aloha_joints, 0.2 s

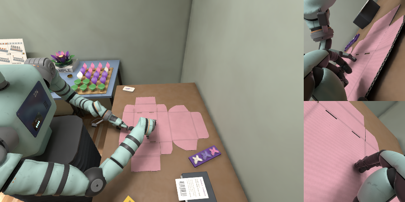R joints 51 13 -41 71 67 -69 3, 530 41 13, 3 2 -100, 50 87 3, 81, tips 12 -9 102, 18 89 104, 3 90 105. L joints 2 26 -38 126 12 -57 33, 377 68 19, 39 -14 -91, -75 52 -40, 30, tips 12 -10 91, 13 -69 91, 5 -37 62. Torso joints 273. Base. Camera 455 -463 725, 12 72 -68, 98 -18 -1
[0.042, 0.451, -0.663, 2.193, 0.205, -0.988, 0.576, 0.37, 0.012, -0.010, 0.091, 0.013, -0.069, 0.091, 0.005, -0.037, 0.062, 0.889, 0.223, -0.714, 1.233, 1.177, -1.201, 0.051, 1.00, 0.012, -0.009, 0.102, 0.018, 0.089, 0.104, 0.003, 0.090, 0.105, 0.273, 0.000, 0.000, 0.000]

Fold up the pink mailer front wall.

[0.058, 0.453, -0.660, 2.180, 0.216, -0.982, 0.573, 0.19, 0.009, -0.014, 0.088, 0.013, -0.068, 0.092, 0.004, -0.037, 0.062, 0.876, 0.211, -0.720, 1.193, 1.180, -1.168, 0.006, 0.88, 0.017, -0.006, 0.103, 0.018, 0.089, 0.104, 0.007, 0.082, 0.108, 0.272, 0.000, 0.000, 0.000]
